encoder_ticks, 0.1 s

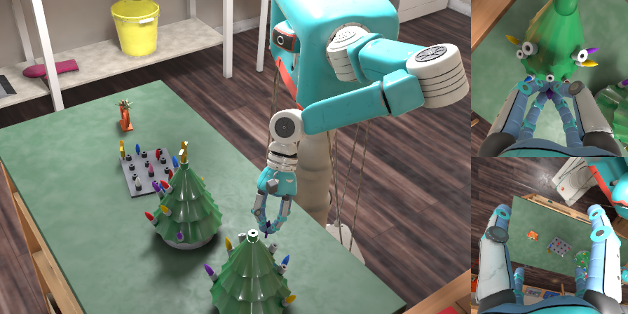R joints 121 49 -59 89 128 -116 -9, 340 -120 489, 0 0 -100, 1 100 0, 126, tips 0 -73 123, 72 0 123, 0 72 123, -72 0 123. L joints 68 121 -90 130 -115 61 55, 307 589 149, 26 39 -88, 90 24 37, 7, tips 0 10 123, 10 0 122, 0 -10 122, -10 0 123. Torso joints 487. Base. Camera 534 1375 970, -15 -77 -62, -98 18 1
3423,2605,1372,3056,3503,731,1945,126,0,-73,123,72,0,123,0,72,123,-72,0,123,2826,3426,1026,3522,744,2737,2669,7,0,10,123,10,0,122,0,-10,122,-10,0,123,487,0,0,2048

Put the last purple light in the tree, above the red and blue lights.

3423,2605,1372,3056,3503,731,1945,126,0,-73,123,72,0,123,0,72,123,-72,0,123,2817,3425,1015,3529,704,2714,2696,0,0,-1,117,-6,1,114,0,5,113,5,1,114,487,0,0,2048
